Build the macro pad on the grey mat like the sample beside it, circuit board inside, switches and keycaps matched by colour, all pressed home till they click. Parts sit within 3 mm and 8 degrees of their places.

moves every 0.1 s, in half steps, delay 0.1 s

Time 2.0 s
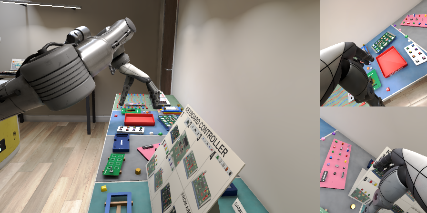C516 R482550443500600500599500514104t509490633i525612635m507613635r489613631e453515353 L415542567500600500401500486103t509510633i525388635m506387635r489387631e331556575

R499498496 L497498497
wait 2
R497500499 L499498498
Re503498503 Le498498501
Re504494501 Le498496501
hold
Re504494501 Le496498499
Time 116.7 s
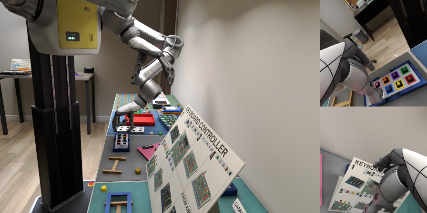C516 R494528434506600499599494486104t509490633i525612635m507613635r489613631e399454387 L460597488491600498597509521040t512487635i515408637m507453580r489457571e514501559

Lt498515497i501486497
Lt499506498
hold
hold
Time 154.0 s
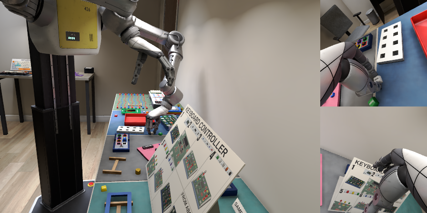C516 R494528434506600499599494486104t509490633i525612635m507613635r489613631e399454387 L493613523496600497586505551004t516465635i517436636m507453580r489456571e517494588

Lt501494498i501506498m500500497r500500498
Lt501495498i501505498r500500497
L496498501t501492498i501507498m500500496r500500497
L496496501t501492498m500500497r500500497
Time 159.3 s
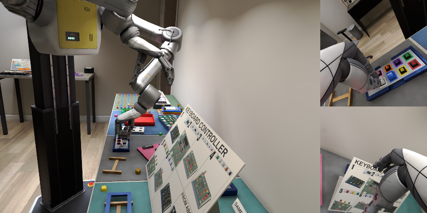C516 R494528433506600499599494486104t509490633i525612635m507613635r489613631e399454387 L463604482499600500598501518000t517458635i518443636m507453580r489456572e512492540

L499502503t501493498i501508498m500500498r500500498
L497512503t500494498i501507498m500500496r500500497
L497522503t501495498i501505498r500500497
L499524503t500494498i501507498m500500497r500500497
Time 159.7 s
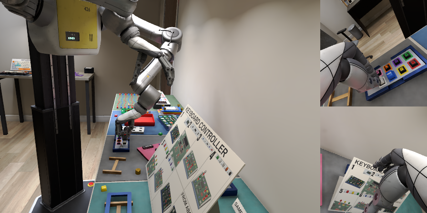C516 R494528433506600499599494486104t509490633i525612635m507613635r489613631e399454387 L463605482499600500598501518000t517457635i518445636m507453578r489456570e511493541

L499524503t501490497i502509497m500500497r500500497
L499522504t501488496i502510496m500500497r500500497
Lt501487496i502511496m500500497r500499497
Lt501487496m500500497r500499497
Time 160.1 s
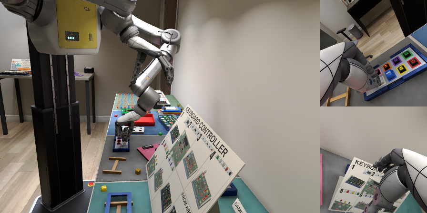C516 R493528434506600499599494486104t509490633i525612635m507613635r489613631e399454387 L463606482499600499598501518000t517458634i519446635m507453574r489456565e511495541

hold
L499520504t501488496m500500497r500500498
L499504504t500494498i500505498m500500501r500500501e498500494
L499486504t499504499i499493500m500501506r500501505
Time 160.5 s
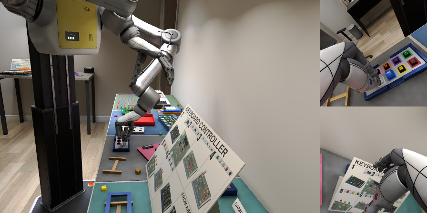C516 R494528434506600499599494486104t509490633i525612635m507613635r489613631e399455387 L463606482499600500598501518000t517457634i519446635m507453570r489455563e511494540

L499474503t498511500i498484500m500500509r500502507
L497464505t498511500i498484500r500501506
L489456523499500503500r500500504
L482450540499500504500i499496500m500500502
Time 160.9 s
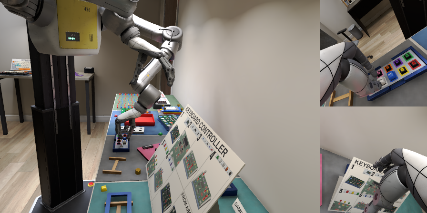C516 R494529433506600500599494486104t509490633i525612635m507613635r489613631e399454387 L463602482499600500598501518007t516466634i517433635m507453579r489457570e512490540

L479448545499500504500e518462528
L480454541499500504500e515464525
L487470525e510478516
Le503500509
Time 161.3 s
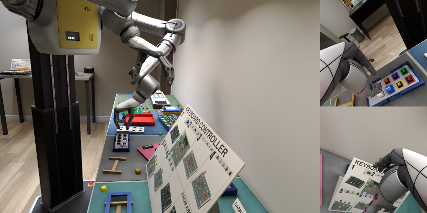C516 R494528434506600499599494486104t509490633i525612635m507613635r489613631e399454387 L460592490496600499598504518012t515469634i516429635m507453581r489456571e516481545

L497498503
hold
hold
B501495503
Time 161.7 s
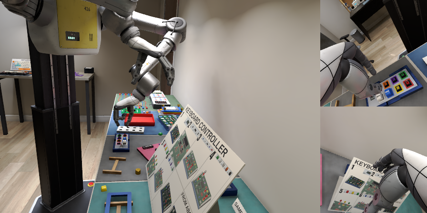C516 R494528433506600500599494486104t509490633i525612635m507613635r489613631e399454387 L459591491495600499598505518012t515469634i516429635m507453581r489456571e517480546

B502486508
B503475515
B504465521
B506455526
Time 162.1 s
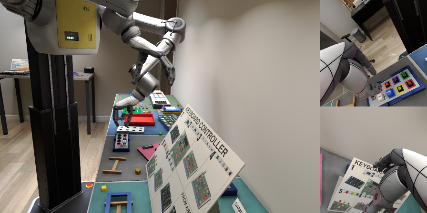C516 R495528433506600499599494488104t509490633i525612635m507613635r489613631e400454383 L458591489495600499598505520012t515469634i516429635m507453581r489456571e514480545

B507447530
B509441534
B509437537
B510434538
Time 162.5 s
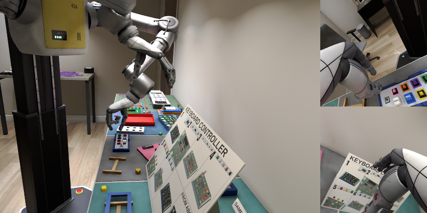C516 R494528423506600500600494496104t509490633i525612635m507613635r489613631e404454366 L453591476495600499596505528012t515469634i516429635m507453581r489456571e505480537

B510433539
L498498501 B511433539
B510435538
B509438536
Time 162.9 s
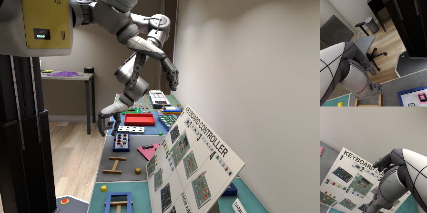C516 R496528409506600501599494509104t509490633i525612635m507613635r489613631e415454340 L449591457496600498592505540012t515469634i516429635m507453581r489456571e491480523

B508444533
B507451529
B506459524
B504468518
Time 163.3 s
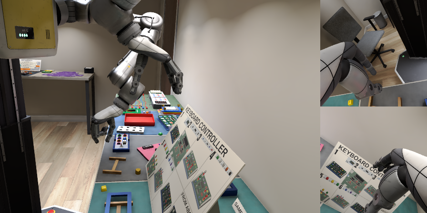C516 R498528400506600502598494517104t509490633i525612635m507613635r489613631e422454328 L447591444496600498588505547012t515469634i516429635m507453581r489456571e485480515

B503479512
B501490506
hold
hold
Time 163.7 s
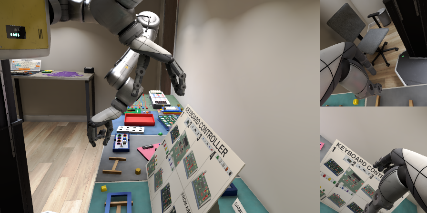C516 R499528396506600502598494521104t509490633i525612635m507613635r489613631e426454321 L447591438496600498586505551012t515469634i516429635m507453581r489456571e481480511

hold
hold
hold
R491502467 L509510470500504500500
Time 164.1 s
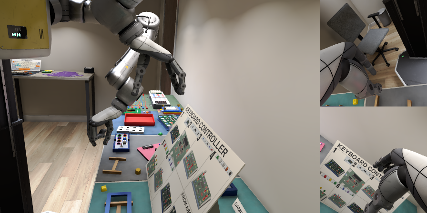C516 R499528397506600501598494521104t509490633i525612635m507613635r489613631e426454321 L447591439496600497586505551012t515469634i516429635m507453581r489456571e481480511

R484504436 L522524440500510500500
R478506404 L530534409500514500500e483572425
R477506389 L539536392500516500500e475572401
R475508384 L543532384500518500500e466570387
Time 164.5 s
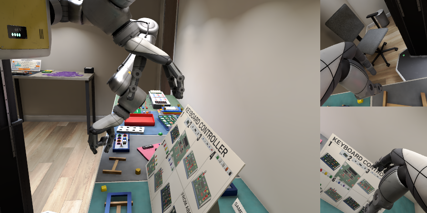C516 R497529386506600501598494521104t509490633i525612635m507613635r489613631e417454314 L451596428495600498589505546012t515469634i516429635m507453581r489456571e480489503

R477508388 L539528392499516498500e459564385
R480506403 L528532421499512498500e457556405
R484502427 L518534454499508498500e460544431
R490500463 L509522482
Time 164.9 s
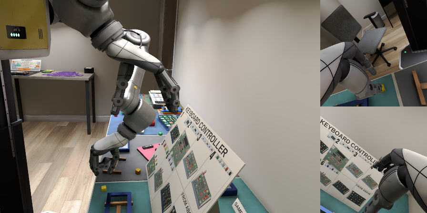C516 R493531362506600502598494521104t509490633i525612635m507613635r489613631e401452305 L459602406494600499593506535012t515469634i516429635m507453581r489456571e472502481

R495498491
R499498504499500503500
hold
hold
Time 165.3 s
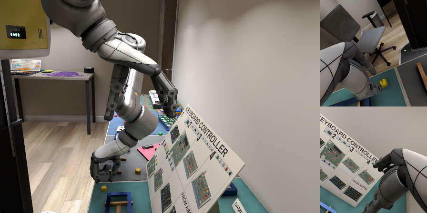C516 R491531357505600501598495521104t509490633i525612635m507613635r489613631e398452304 L460605404494600499594506534012t515469634i516429635m507453581r489456571e469505477

L496518501499502498500
L495536504
L494538506
L497526505
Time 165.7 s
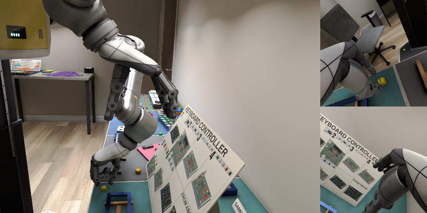C516 R491531357505600501598495521104t509490633i525612635m507613635r489613631e398452304 L460610404495600499594505533012t515469634i516429635m507453581r489456571e466509475

L499512503
L498502501
hold
hold
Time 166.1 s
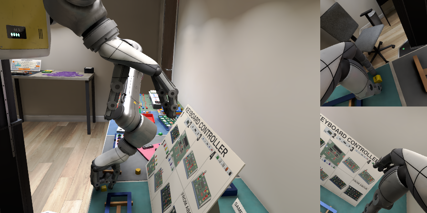C516 R491531357505600501598495521104t509490633i525612635m507613635r489613631e398452304 L460613404495600499594505533011t515469634i516429635m507453581r489456571e465511475

Lt500498500i500503500
Lt501496500i501505500
hold
Lt501496500i501505500
Lt501496500i500504500
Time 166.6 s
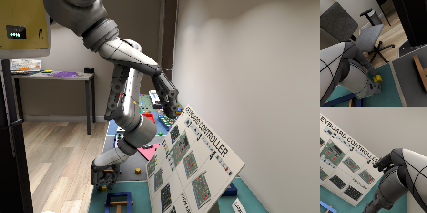C516 R491531357505600501598495521104t509490633i525612635m507613635r489613631e398452304 L460613404496600499594505533007t516467634i517433635m507453581r489456571e465510475

Li500504500
Lt501496500i500503500
Lt500497499i500503499m500500499
Lt501495498i501505498m500500497r500500497
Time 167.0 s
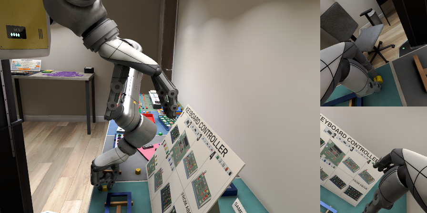C516 R491531357505600501598495521104t509490633i525612635m507613635r489613631e398452304 L460613404496600499594505533004t516465635i517437636m507453581r489456571e465510475

Lt500495498m500500496
L497498503t501494499i501505499r500500497
L497496503m500500497r500500497
L497490503m500500497r500500497
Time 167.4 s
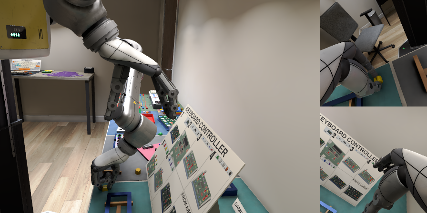C516 R491531357505600501598495521104t509490633i525612635m507613635r489613631e398452304 L460613404495600499594505533003t516465634i517438636m507453576r489456567e465510475

L496482501
L498472501m500500498r500499498
L499464503e514474504
L506456513e522466514
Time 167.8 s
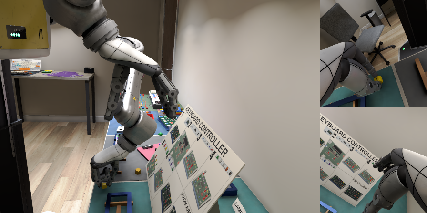C516 R491531357505600501598495521104t509490633i525612635m507613635r489613631e398452304 L460608404496600498594505533003t516465634i517438636m507452573r489456565e468507477

L520444529e529458528
L538444555e532460550
L548452579e531464568
L540470600e528472581
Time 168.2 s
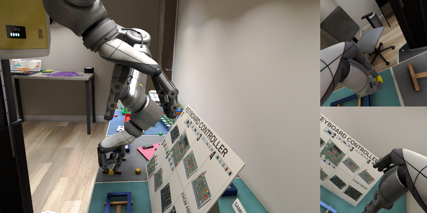C516 R491531357505600501598495521104t509490633i525612635m507613635r489613631e398452304 L466598413496600498594505533003t516465634i517438636m507452573r489455564e475497487

L521484611e521478588
R497498503 L488494614e514480592
L456500608e508480592
L432500599500496500500e504478587
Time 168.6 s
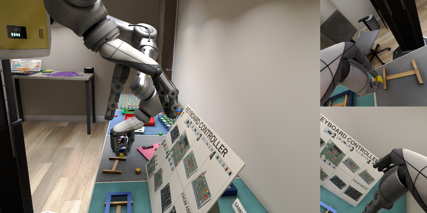C516 R492531357505600501598495521104t509490633i525612635m507613635r489613631e398452304 L467596433496600498594505533003t516465634i517438636m507452573r489455564e479493502

L418500589500486500500e501474584
L413500585500470500500e498470581
L411502585500452500500e494464582
L423500577501448502500e497454560
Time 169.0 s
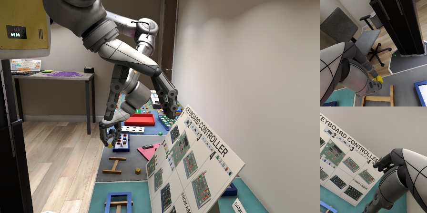C516 R491532357505600501598495521104t509490633i525612635m507613635r489613631e398452304 L451596451497600498588504547003t516465634i517438636m507452573r489455564e479486520

L447498562498454501500e497460541
L462498551499462503500e484492565
L462496544499464503500e453542617
L466500554498458501500e413576667
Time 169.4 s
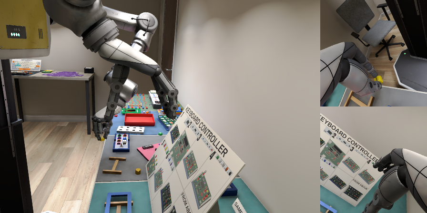C516 R491532357505600501598495521104t509490633i525612635m507613635r489613631e398452304 L441596463497600497569505572003t516465634i517438636m507452573r489455564e478479533

L483500575497440499500
L511502595497426499500
L543502602499422498500
L568504595499428498500
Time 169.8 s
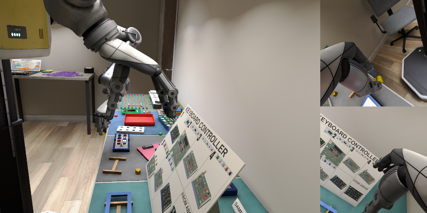C516 R491531358505600501598495521104t509490633i525612635m507613635r489613631e398452304 L441596481498600495526506596003t516465634i517438636m507452573r489455564e446495577

L588510584499438498500
L589518569501448497500
L572524551501462497500
L548522535501474497500
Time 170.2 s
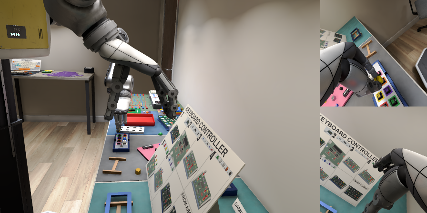C516 R492532357505600501598495521104t509490633i525612635m507613635r489613631e398452304 L456598494500600495492505600003t516465634i517438636m507452573r489455564e433495586

L523512518
hold
hold
hold
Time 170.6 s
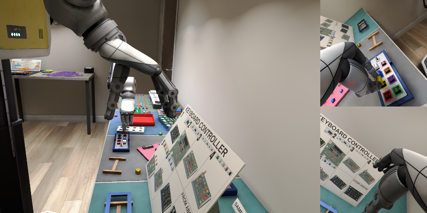C516 R491531358505600501598495521104t509490633i525612635m507613635r489613631e398452304 L460600497501600495484505599003t516465634i517438636m507452573r489455564e429497587

hold
hold
L500500500
hold
L500498500
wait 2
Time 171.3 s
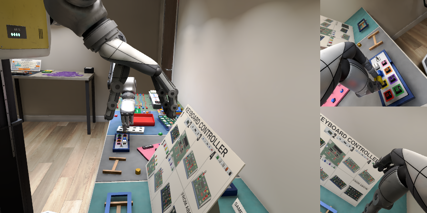C516 R491531358505600501598495521104t509490633i525612635m507613635r489613631e398452304 L461601497501600495484505599003t516465634i517438636m507452573r489455564e429498587

L501516496500496500500
L503532495500494500500
L501532496
L499522498
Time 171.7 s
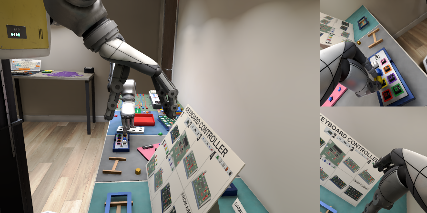C516 R491531358505600501598495521104t509490633i525612635m507613635r489613631e398452304 L461605497501600495482505598003t516465634i517438636m507452573r489455564e429501586

L497510499
hold
hold
hold
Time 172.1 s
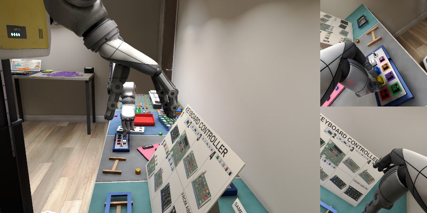C516 R491531358505600501598495521104t509490633i525612635m507613635r489613631e398452304 L461607497501600495482505598003t516465634i518438636m507452573r489455564e428504586

hold
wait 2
L496498501
hold
hold
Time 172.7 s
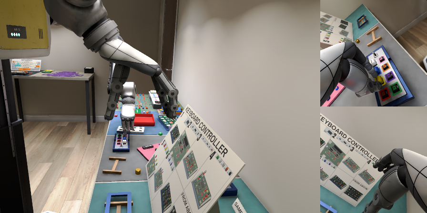C516 R491531358505600501598495521104t509490633i525612635m507613635r489613631e398452304 L461607497501600495482505598003t516465634i517438636m507452573r489455564e428504586

hold
L497500503t500497499i500502499
L496500508t500501500i500501500
L496496506i500499500
L497492503
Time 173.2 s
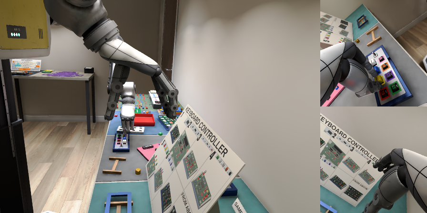C516 R491531358505600501598495521104t509490633i525612635m507613635r489613631e398452304 L461607498501600495482505598004t516465634i517436636m507452573r489455564e428503586

L498486501t500502500i500500499
L498484501
L498486501t499504500i499497500
Lt499502500i499495500m500500502r500501502
